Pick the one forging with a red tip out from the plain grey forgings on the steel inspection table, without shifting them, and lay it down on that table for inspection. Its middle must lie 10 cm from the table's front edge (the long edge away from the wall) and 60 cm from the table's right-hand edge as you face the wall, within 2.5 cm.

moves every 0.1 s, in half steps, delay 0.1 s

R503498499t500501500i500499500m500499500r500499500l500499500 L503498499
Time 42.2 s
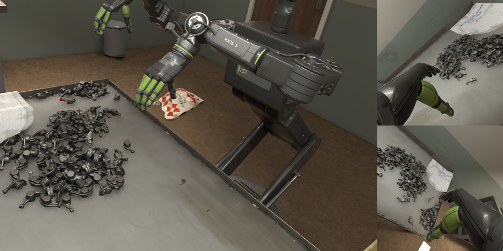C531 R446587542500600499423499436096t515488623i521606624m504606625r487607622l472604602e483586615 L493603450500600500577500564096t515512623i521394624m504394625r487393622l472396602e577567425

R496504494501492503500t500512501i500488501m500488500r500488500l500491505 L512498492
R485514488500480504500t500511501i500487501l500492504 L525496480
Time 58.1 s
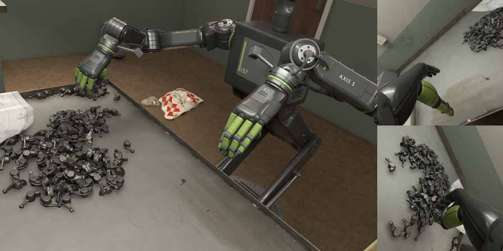C531 R439626492480598508462500408013t515533624i521561626m504562625r488556622l472557609e475606581 L544598402500600500577500564096t515512623i521394624m504394625r487393622l472396602e636576412

R590494441
R587496442501500498500
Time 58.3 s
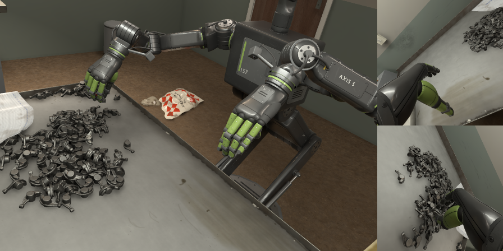C531 R449626486480598508462500408013t515533624i521561626m504562625r488556622l472557609e475607576 L544598402500600500577500564096t515512623i521394624m504394625r487393622l472396602e636576412

R586500439
R587502437
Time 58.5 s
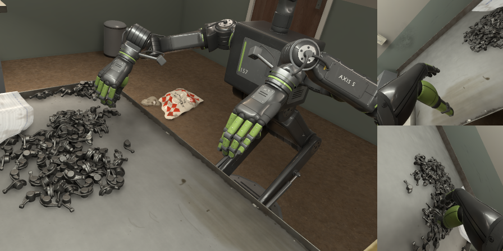C531 R458626479481598508461500408013t515533624i521561626m504562625r488556622l472557609e475608570 L544598402500600500577500564096t515512623i521394624m504394625r487393622l472396602e636576412

R586504439e511504433
R588506440e514502432
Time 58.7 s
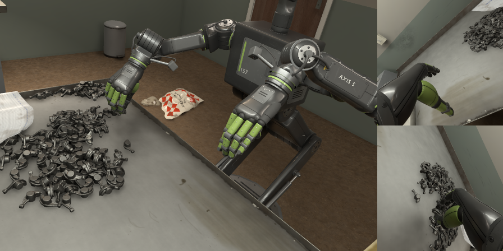C531 R468626472481598509462501408013t515533624i521561626m504562625r488556622l472557609e476609563 L544598402500600500577500564096t515512623i521394624m504394625r487393622l472396602e636576412

R586510439
R586512439
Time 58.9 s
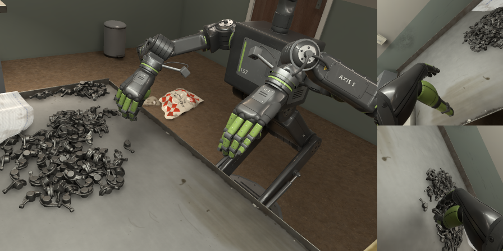C531 R478628465481598509462501408013t515533624i521561626m504562625r488556622l472557609e478609555 L544598402500600500577500564096t515512623i521394624m504394625r487393622l472396602e636576412

R584516440
R584520440498500499500
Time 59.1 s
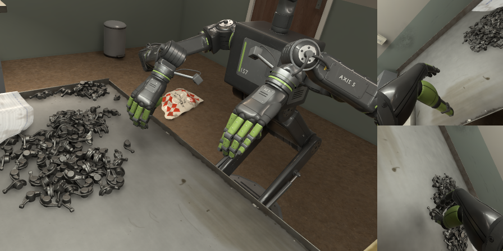C531 R487629458481598509461501408013t515533624i521561626m504562625r488556622l472557609e481610547 L544598402500600500577500564096t515512623i521394624m504394625r487393622l472396602e636576412

R581526442
R578532443
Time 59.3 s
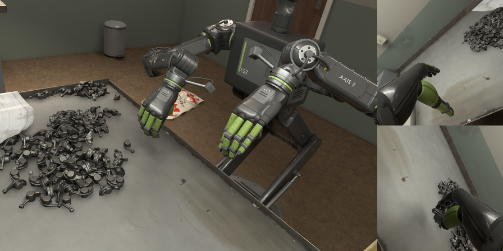C531 R496632452481598509461501408013t515533624i521561626m504562625r488556622l472557609e485611539 L544598402500600500577500564096t515512623i521394624m504394625r487393622l472396602e636576412

R575540446
R563544456
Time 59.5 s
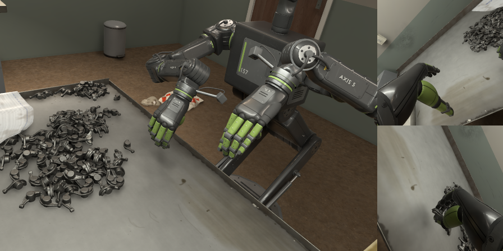C531 R505636445481598509461501408013t515533624i521561626m504562625r488556622l472557609e490613532 L544598402500600500577500564096t515512623i521394624m504394625r487393622l472396602e635576412

R547546469
R529542481e521512485
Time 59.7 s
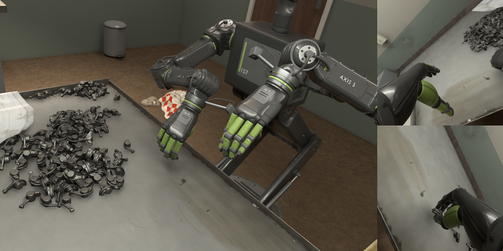C531 R511642440481598509461501408013t515533624i521561626m504562625r488556622l472557609e495615526 L544598402500600500577500564096t515512623i521394624m504394625r487393622l472396602e635576412

R514534491
R503520499
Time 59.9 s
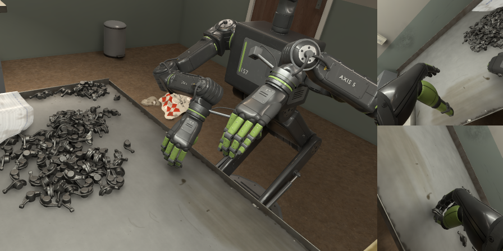C531 R513646438481598509461501408013t515533624i521561626m504562625r488556622l472557609e498617524 L544598402500600500577500564096t515512623i521394624m504394625r487393622l472396602e635576412

R501510503
hold
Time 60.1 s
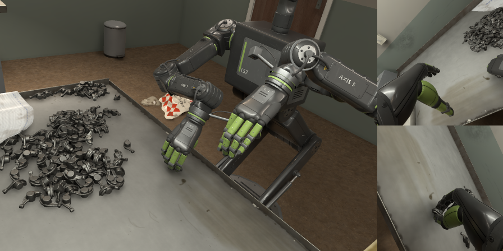C531 R514648438481598508461500408013t515533624i521561626m504562625r488556622l472557609e498618525 L544598402500600500577500564096t515512623i521394624m504394625r487393622l472396602e635576412

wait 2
R499498502
R499500502
